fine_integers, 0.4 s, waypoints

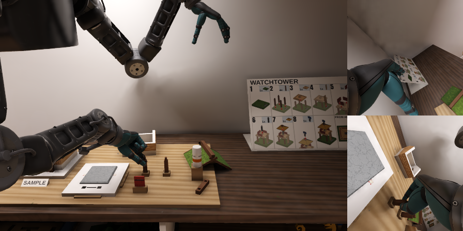R 249 77 63, 61 0 -79, 2 100 1, 0, tips 15 36 124, 16 58 125, 7 44 67, -10 40 59. L 487 315 432, 0 0 -100, -100 0 0, 96, tips 15 12 123, 21 -106 124, 4 -106 125, -13 -107 122. Base. Camera 405 -710 456, -6 96 -29, 100 5 -4
24891,7741,6344,238,24871,30,4,1515,3579,12404,1613,5787,12519,661,4380,6730,-992,4038,5920,48731,31496,43217,-22213,22215,2,9600,1502,1197,12309,2112,-10565,12424,399,-10618,12530,-1256,-10690,12154,0,0,0

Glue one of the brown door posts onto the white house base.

22906,6454,9566,237,24868,25,0,1589,4560,12050,1768,4786,12168,664,4385,6316,-994,4196,5608,48733,31495,43221,-22205,22219,4,9600,1501,1197,12309,2112,-10565,12424,399,-10618,12530,-1257,-10691,12154,-42,3,0
